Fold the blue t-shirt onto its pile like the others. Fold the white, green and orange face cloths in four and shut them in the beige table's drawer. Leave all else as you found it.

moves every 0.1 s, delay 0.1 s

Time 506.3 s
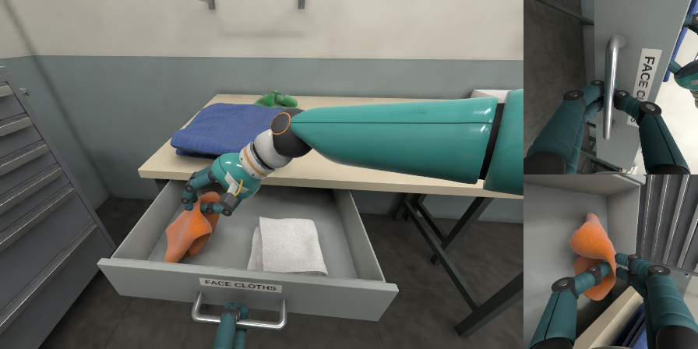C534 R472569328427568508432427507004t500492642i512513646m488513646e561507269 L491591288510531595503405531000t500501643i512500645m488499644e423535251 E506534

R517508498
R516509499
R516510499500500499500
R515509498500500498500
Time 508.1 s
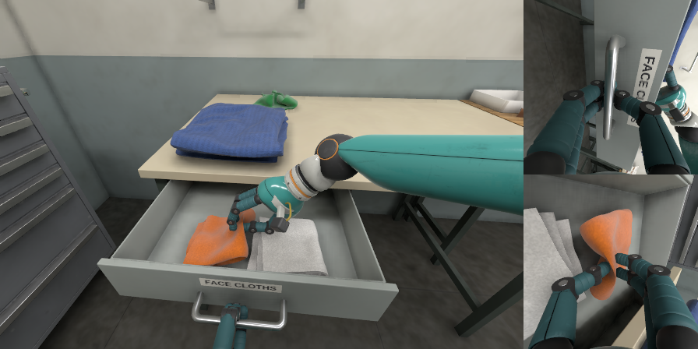C534 R492581326432573507427432507004t500491642i512513646m488513646e573512265 L491591288510531595503405531000t500502644i512500645m488498645e423535251 E506534

Lt500501500i500499500m500496501
R501500500 Lt500501500i500499500
R505500500500500499500e504496502 Lm500498501
R508500499e507495502
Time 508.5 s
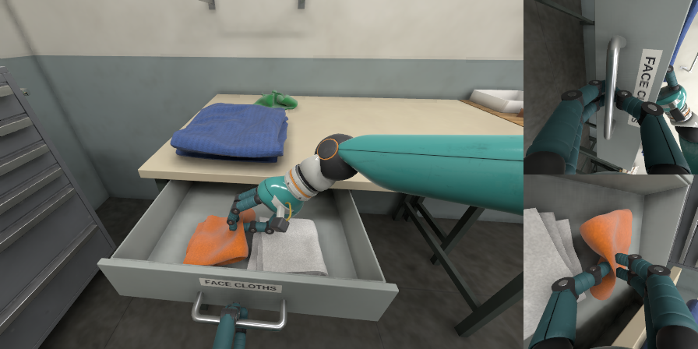C534 R492581326432573507427432507004t500491642i512513646m488513646e573511265 L491591288510531595503405531000t500504644i512498646m488495645e423535251 E506534

R509499499499500499500e507497500 Li500499500
R509500499499500498500e507498500
R510501499500499497500e507497501 Lm500501500
R509501499500499496500 Li500501500
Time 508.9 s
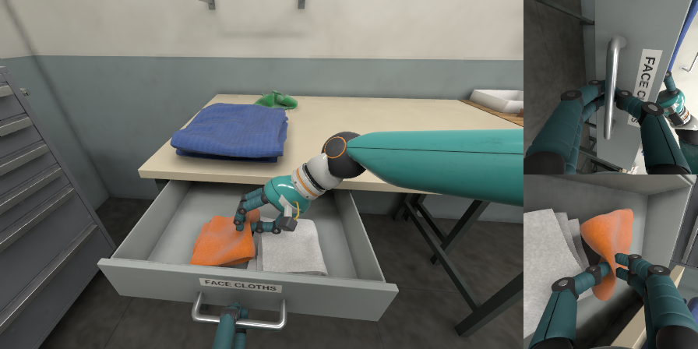C534 R496581325434575507426434508004t500491642i512513646m488513646e576510266 L491591288510531595503405531000t500504644i512497646m488494646e423535251 E506534

R507503499499500495500 Li500500501
R506506499499500493500 Li500499501
R504507499499500491500 Li500498500m500501500
R502506500499500490500
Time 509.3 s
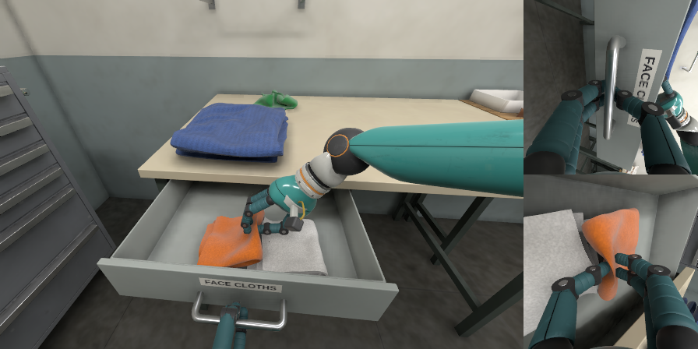C534 R499582325440580506421440508004t500491643i512513646m488512646e577508267 L491591288510531595503405531000t500505644i512497646m488494646e423535251 E506534

R501504500499500493500
Li500499500
Lm500501499
hold
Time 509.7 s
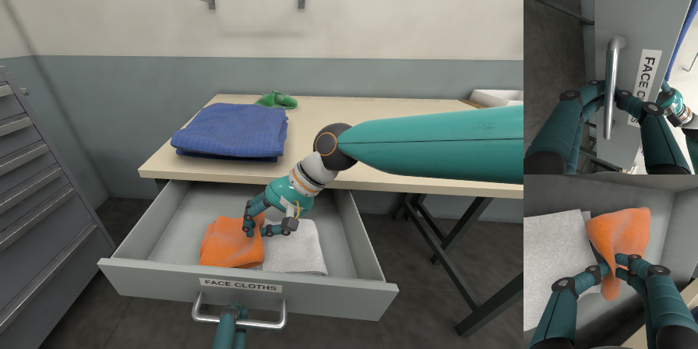C534 R500584325448585505415448509004t500491643i512512646m488512646e574505269 L491591288510531595503405531000t500505644i512496646m488495646e423535251 E506534

R499500500
R498500500 Lm500501500
R498499500t500520489i500480491m500482492
R498499500t500517492i500483493m500485494 Lt500503500i500497501m500499500
R497499500t500515493i500484494m500486495 Lt500508500i500492501m500496500
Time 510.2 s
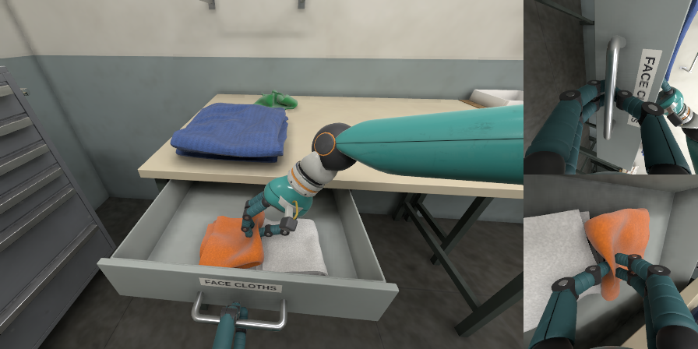C534 R500584325448585505415448509004t500491643i512512646m488512646e574505269 L491591288510531595503405531000t500505644i512496646m488495646e423535251 E506534

R497499500t500510496i500489496m500490496 Lt500513501i500487501m500491501
R498498500t500499500i500499499m500499499 Lt500508501i500492501m500494501
Rt500492502i500504500m500504500 Lt500508501i500492500m500492500
R499499501t500490502i500506500m500506500 Lt500506501i500494500m500493500
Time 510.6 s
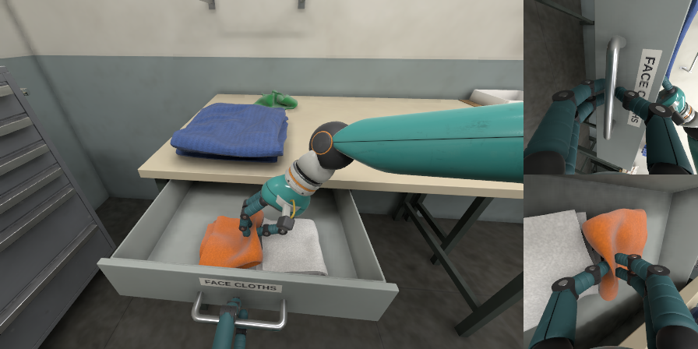C534 R498583325448585505415448509006t500489644i512513647m488513646e573505269 L491591288510531595503405531010t500515645i512486647m488489647e423535251 E506534

R499499501t500489502i500508500m500507500 Li500494500m500493500
Ri500505500
Rt500498500m500502500 Li500498500
Rt500498500i500503500m500503500 Lt500503500i500497500m500497500
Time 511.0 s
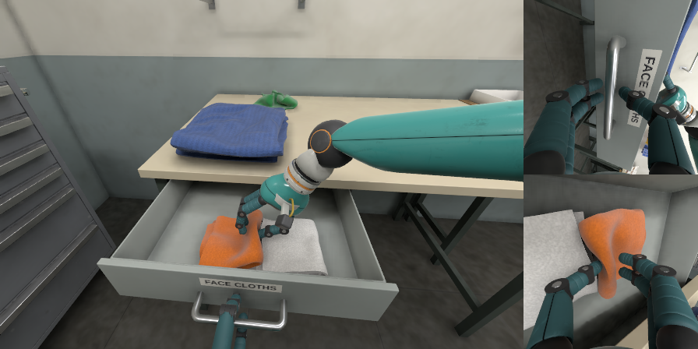C534 R498583325448585505415448509025t500478646i512520647m488520646e573505270 L491591288510531595503405531022t500520645i512480647m488482647e423535251 E506534

R500499500i500502500 Lt500502500i500498500m500497500
hold
hold
Rt500498500i500502500m500502500 Lt500502500i500498500m500498500
R503500499500500497500 L499500498m500498500
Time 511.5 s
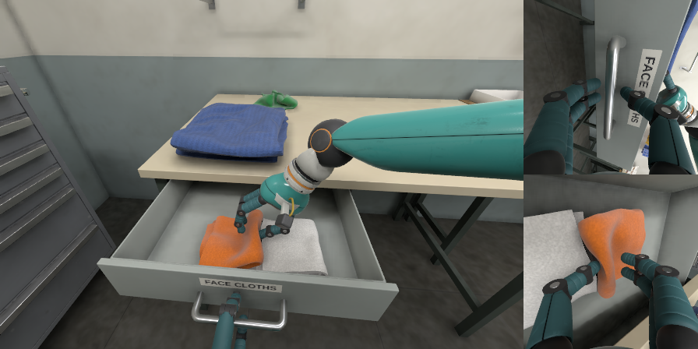C534 R498582325448585505415448509029t500476646i512522647m488522646e573505270 L491591288510531595503405531027t500522646i512478647m488478647e423535251 E506534

R507499499500500493500t500498500i500502500m500502500 L499498494t500503500i500497500m500497500
R515498499499500490500 L498495487499500500500
R520496497498500488500i500501500 L497492482497500500500t500502500
R517487498499500487500 L494487482494500501500
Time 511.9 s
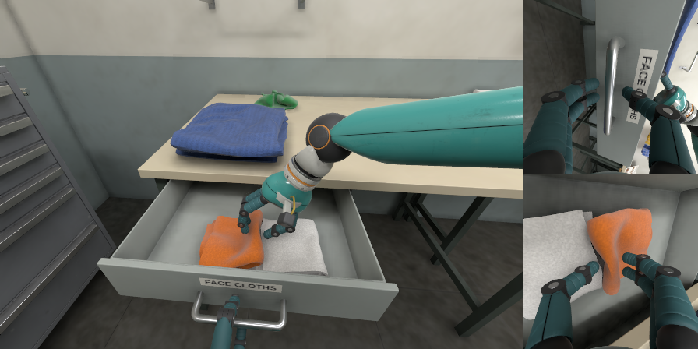C534 R502582325456590504411456509033t500474646i512524647m488524646e574502271 L490589285510532594503405531032t500525646i512475647m488476647e422535250 E506534

R512478499499500488500e502473511 L492482486491500501500e485491507
R509474499499499490500 L490480492490501502500
R509475499499498493500 L490480498491502503500t500501500m500499500
R509478498500497496500 L491481504492505505500
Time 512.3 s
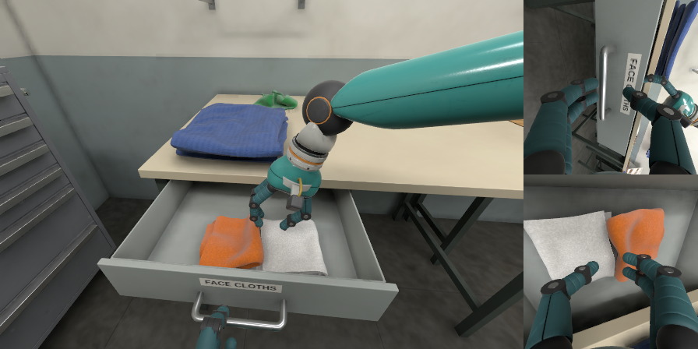C534 R509574324473596503404472509034t500474646i512525647m488525646e576491275 L487583279510543590505410543034t500526646i512475647m488475647e416532252 E506534

R510478498501495498500 L491479510493508507500t500501500i500499500
R511477497501494498500 L491477514494508507500m500499500
R512477496500495498500 L490477516494507507500t500501500i500498500m500499500
R512478496500495499500 L490477517494507507500m500499500
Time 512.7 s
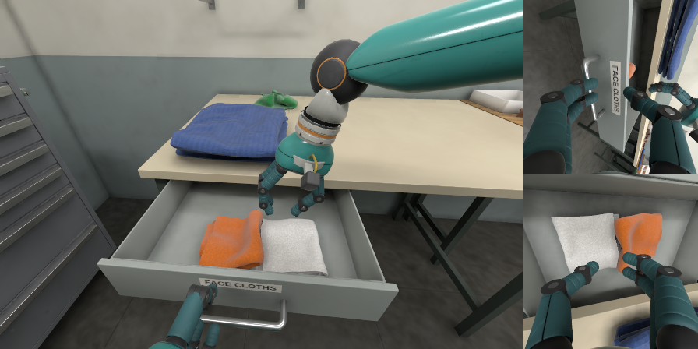C534 R513564323477597503403477502034t500474646i512525647m488525646e581485276 L483574282513554583518416552036t500527646i512474647m488474647e408523260 E506534

R512479496500495499500 L491476518494507506500t500501500m500499500
R512480496501496499500 L491476518495507506500m500499500
R512479496501496499500e513483498 L491476519495506506500t500501500m500499500
R513480496500496499500 L491477519495506505500m500499500
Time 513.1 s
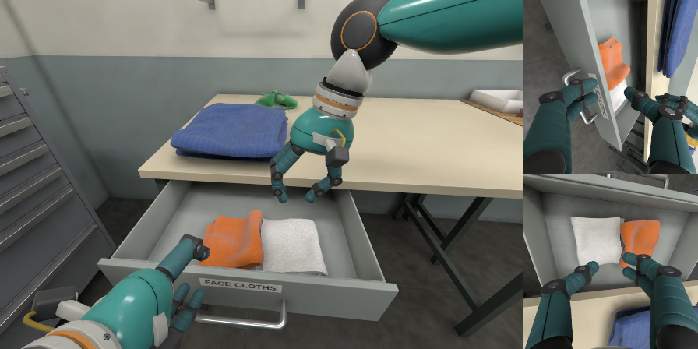C534 R519554321479598502402479496034t500474646i512525647m488525646e588479275 L479563290516562576532423556038t500528646i512473647m488473647e400509268 E506534

R514481495501496499500 L491477519495506505500t500501500i500499500m500499500
R514482494503495499500 L491477519496507507500t500501500m500499500
R514482493505494499500 L492477519497508508500t500501500m500499500
R515483492506494499500 L492477519497509508500
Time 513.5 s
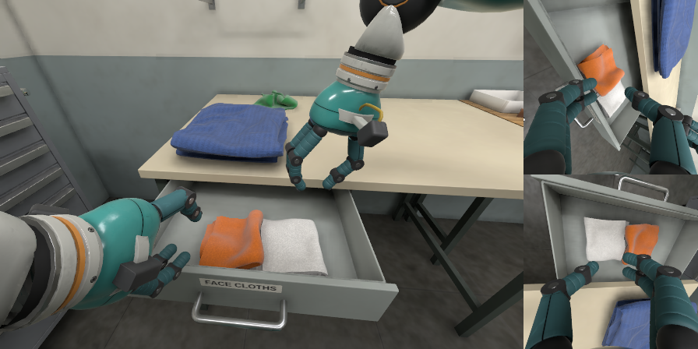C534 R525546319480598504403480488034t500474646i512525647m488525646e594472273 L475553298518569570544431557040t500529646i512472647m488472647e395492274 E506534

R515483492507495499500 L491477519498509507500t500501500i500499500m500499500
R516483492507495499500 L492477519498508507500
R516485490506495500500 L492477519498508507500t500501500i500498500m500499500
R517485490506495500500 L493477520498508507500
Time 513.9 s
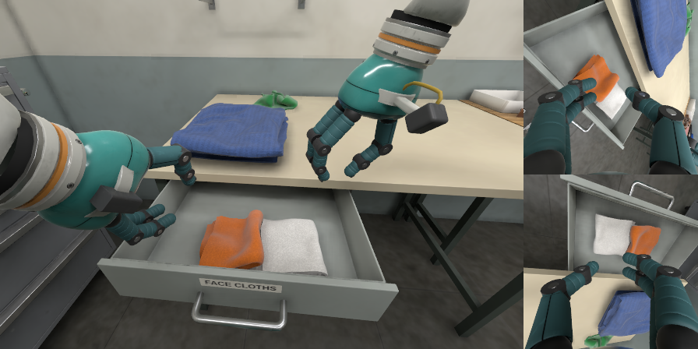C534 R531538315481597512404484478034t500474646i512525647m488525646e604467268 L471543306518574565559439553041t500530646i512472647m488471647e390476276 E506534

R517486490506495499500 L493478520498507507500t500501500m500499500
R517486490506495499500 L492478521499507506500
R517486489505495500500 L492478521499508506500t500501500m500499500
R517486488505495499500 L493478520498507506500
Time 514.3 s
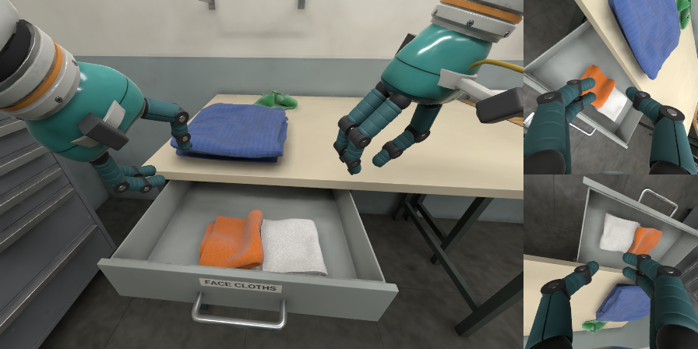C534 R539532311480596520406487470034t500474646i512525647m488525646e613462261 L468533315518577561571446546043t500531646i512470647m488471647e387462274 E506534

R517487488505495499500 L493478520498507506500e500473497
R517488489505495500500e517487479 L493479521498507506500
R517488489505496500500 L494479520499507506500t500501500i500499500m500499500
R515489491505497499500 L495481517499506505500
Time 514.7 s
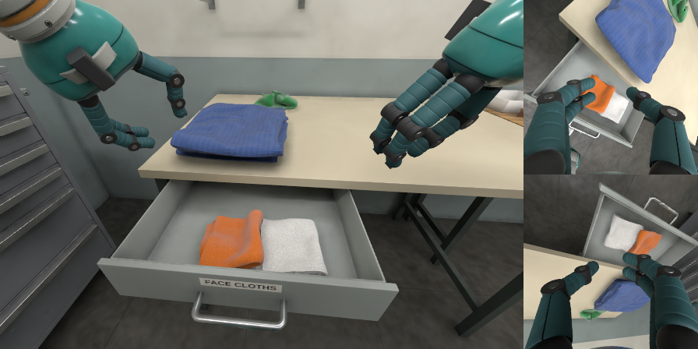C534 R546526306479594526408490462034t500474646i512525647m488525646e621458252 L464524325517580557580455539044t500531646i512470647m488470647e387451273 E506534

R512494493503497499500 L495488512499504504500
R508494495502498500500 L497490510499503503500
R505496496501499500500 L498493507
R503498498 L499496503
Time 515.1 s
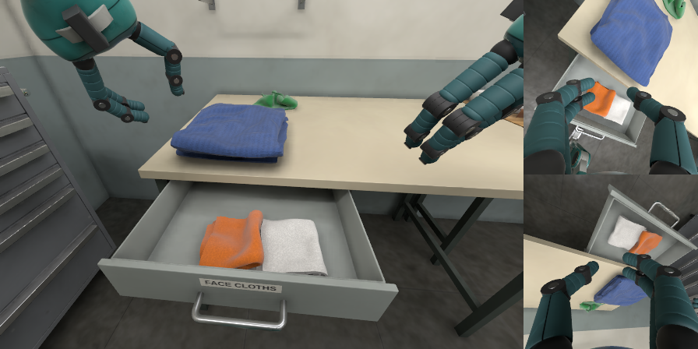C534 R552522303478593531410493457034t500474646i512525647m488525646e626454245 L462518331516582555585461534046t500532646i512469647m488469647e387446272 E506534

hold
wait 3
L500501500
hold
L500501500
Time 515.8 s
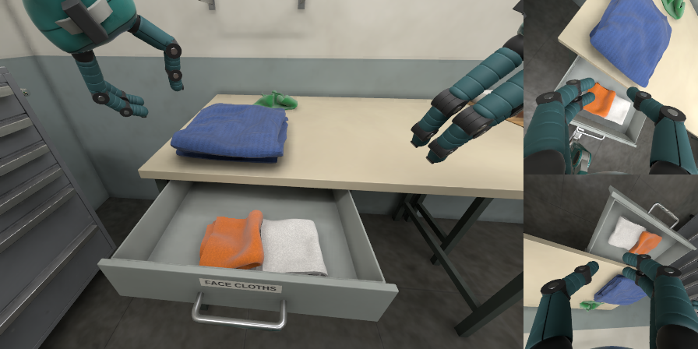C534 R552522302479593531410494457034t500474646i512525647m488525646e626454244 L462517331516582555586461534046t500532646i512469647m488469647e387445272 E506534

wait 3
B500499500
B501497500
L500500500 B501494500
B501491499
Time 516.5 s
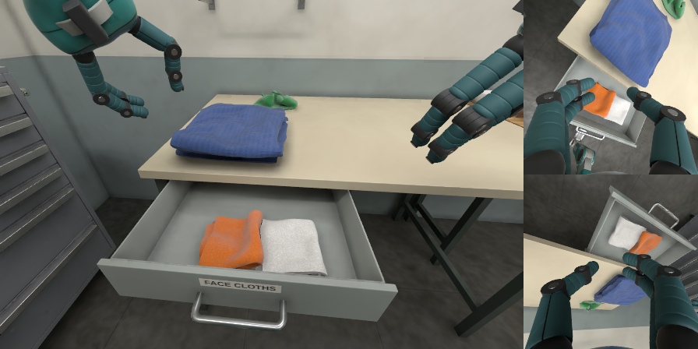C534 R552522302479593531410494457034t500474646i512525647m488525646e626454244 L462517331516582555586461534046t500532646i512469647m488469647e388446272 E506534

B502487499
B502484499
B503482499
B503480499
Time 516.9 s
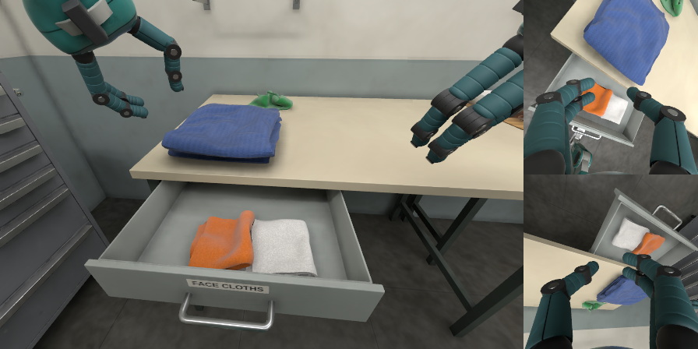C534 R552522302479593531410494457034t500474646i512525647m488525646e626454244 L462517331516582555586461534046t500532646i512469647m488469647e388446272 E506534

B504477499
B504475499
B504472498
B504470498
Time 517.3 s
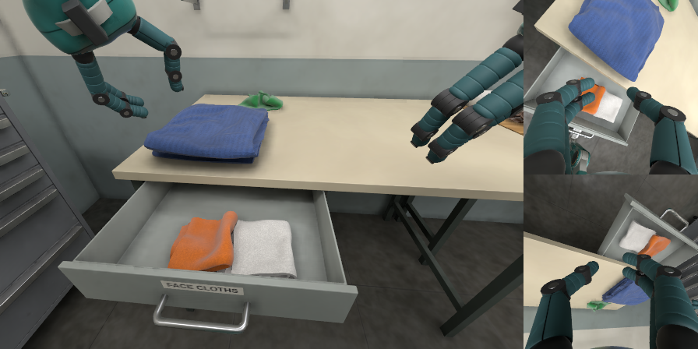C534 R552522302479593531410494457034t500474646i512525647m488525646e626454244 L462517331516582555586461534046t500532646i512469647m488469647e388446272 E506534

B505468498
B505467498
B505466498
B506464498
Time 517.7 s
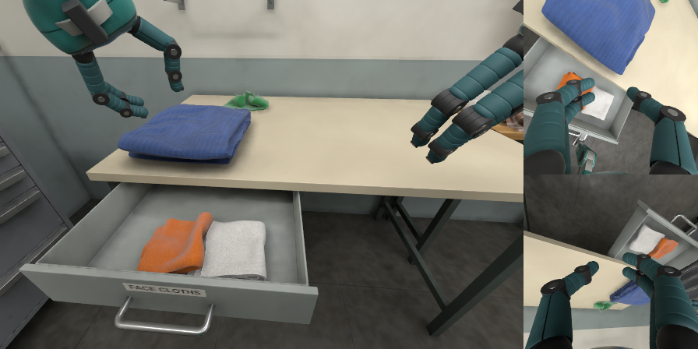C534 R552522302479593531410494457034t500474646i512525647m488525646e626454244 L462517331516582555586461534046t500532646i512469647m488469647e387446272 E506534

R500500500 B506463498
B506462498
B506461498
B506461498
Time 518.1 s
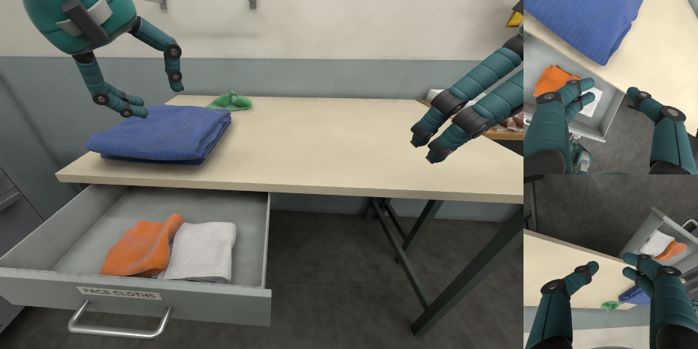C534 R552522302479593531410494457034t500474646i512525647m488525646e626454244 L462517331516582555586461534046t500532646i512469647m488469647e387446272 E506534

B505462498
B505462498
B506462498
B506462498
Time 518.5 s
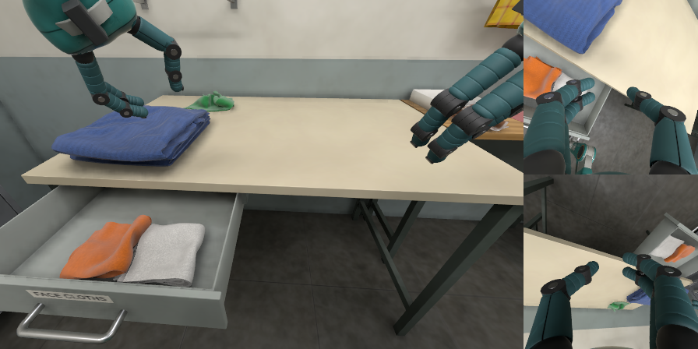C534 R552522302479593531410494457034t500474646i512525647m488525646e626454244 L462517331516582555586461534046t500532646i512469647m488469647e387446272 E506534

B506463498
B505464498
B505465498
B505467498
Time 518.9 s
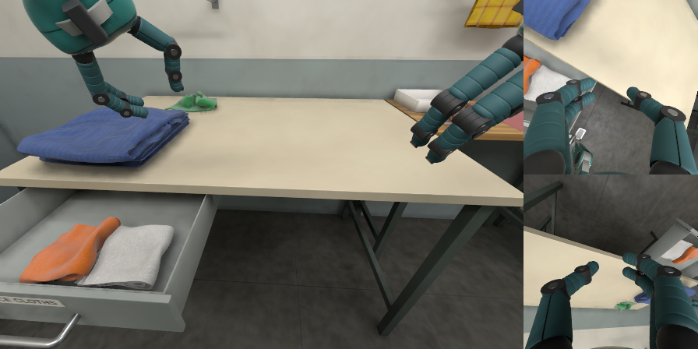C534 R552522302479593531410493457034t500474646i512525647m488525646e626454244 L462517331516582555586461534046t500532646i512469647m488469647e387446272 E506534

B505469498
B504471498
B504473499
B504475499
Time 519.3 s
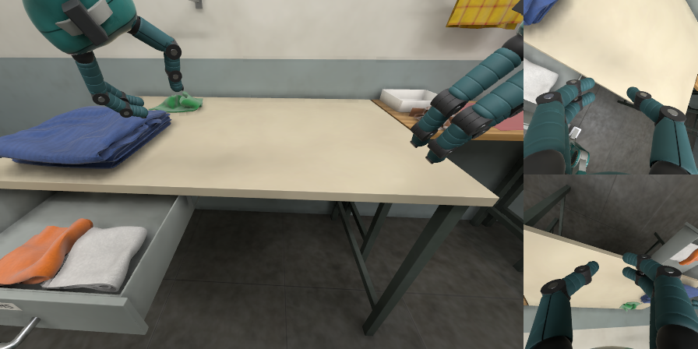C534 R552522302479593531410493457034t500474646i512525647m488525646e626454244 L462517331516582555586461534046t500532646i512469647m488469647e387445272 E506534

B504478499
B503480499
B502483499
B502486499
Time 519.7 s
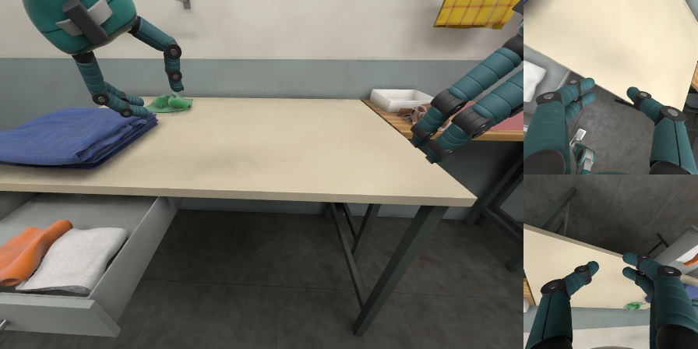C534 R552522302479593531410493457034t500474646i512525647m488525646e626454244 L462517331516582555586461534046t500532646i512469647m488469647e387446272 E506534

B502489499
B501491499
B501494500
hold
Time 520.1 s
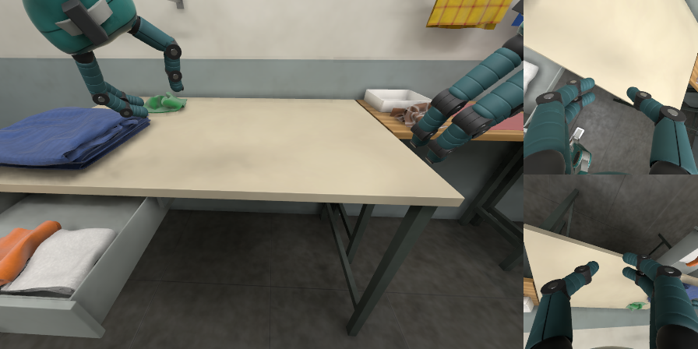C534 R552522302479593531410493457034t500474646i512525647m488525646e626454244 L462517331516582555586461534046t500532646i512469647m488469647e387445272 E506534

B504501499
B512502498
B523504496
B533505495
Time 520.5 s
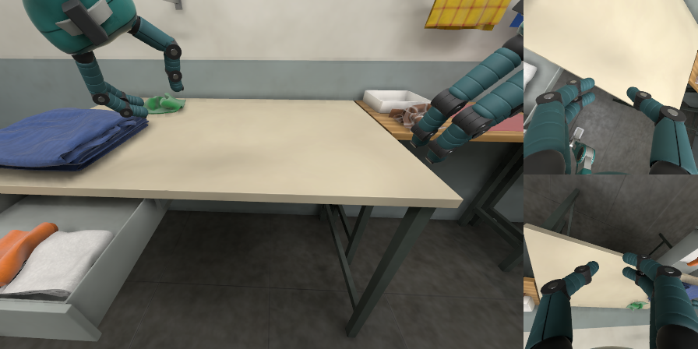C534 R552522302479593531410494457034t500474646i512525647m488525646e626454245 L462517331516582555586461534046t500532646i512469647m488469647e388446273 E506534

B542507493
B550508492
B556509491
B560510491
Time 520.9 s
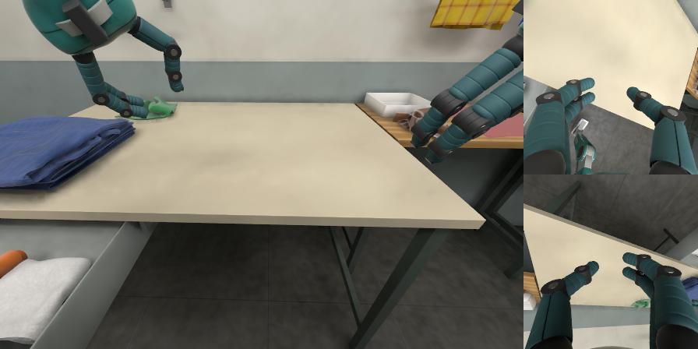C534 R552522302479593531410494457034t500474646i512525647m488525646e626454245 L462517331516582555586461534046t500532646i512469647m488469647e387446272 E506534

B564510490
B565510490
B565511490
B563511490
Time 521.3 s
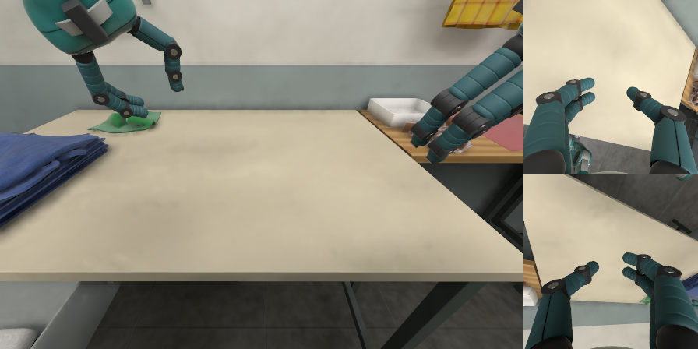C534 R552522302479593531410494457034t500474646i512525647m488525646e626454244 L462517331516582555586461534046t500532646i512469647m488469647e387446272 E506534

B560510490
B555508491
B548507492
B540507494
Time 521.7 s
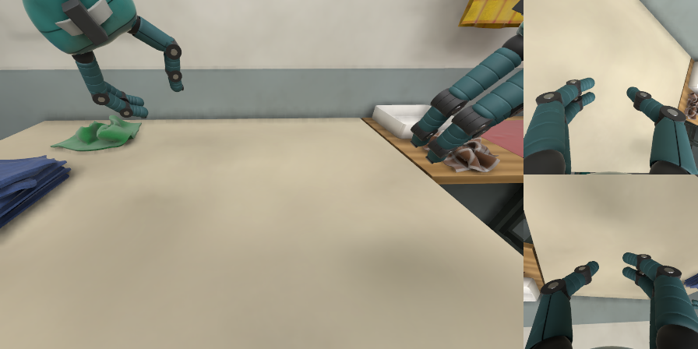C534 R552522302479593531410494457034t500474646i512525647m488525646e626454244 L462517331516582555586461534046t500532646i512469647m488469647e388445271 E506534

B532506495
B523504497
B512502498
hold
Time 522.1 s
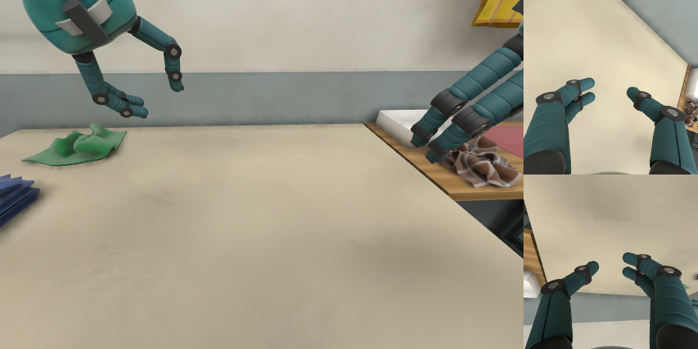C534 R552522302479593531410494457034t500474646i512525647m488525646e626454244 L462517331516582555586461534046t500532646i512469647m488469647e388445271 E506534

hold
hold
hold
hold
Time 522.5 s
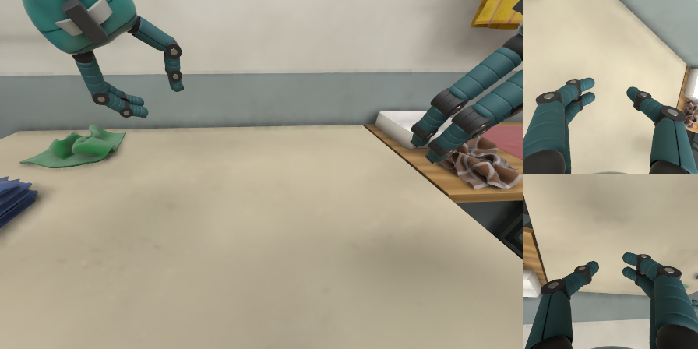C534 R552522302479593531410494457034t500474646i512525647m488525646e626454245 L462517331516582555586461534046t500532646i512469647m488469647e387446272 E506534

hold
hold
E501499
E517490
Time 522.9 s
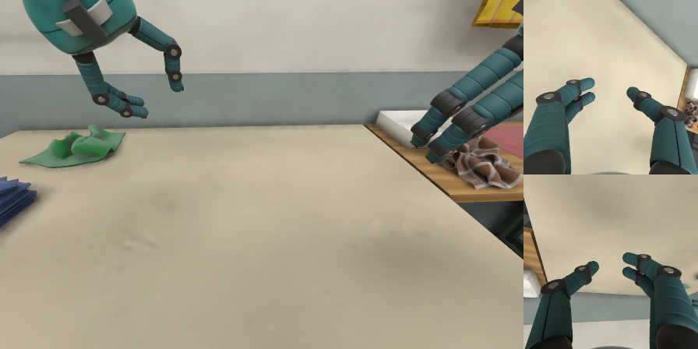C534 R552522302479593531410494457034t500474646i512525647m488525646e626454244 L462517331516582555586461534046t500532646i512469647m488469647e387446272 E506534

E545473
E576455
E594444
E591445
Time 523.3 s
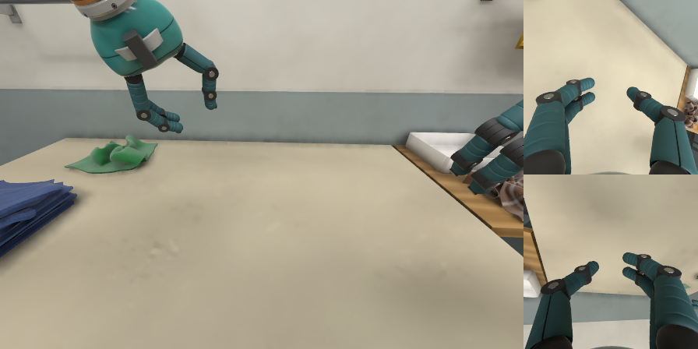C529 R563524293484593534404494471034t500474646i512525647m488525646e627456224 L479519335524582552590461520046t500532646i512469647m488469647e396448288 E515529

E567460
hold
hold
hold
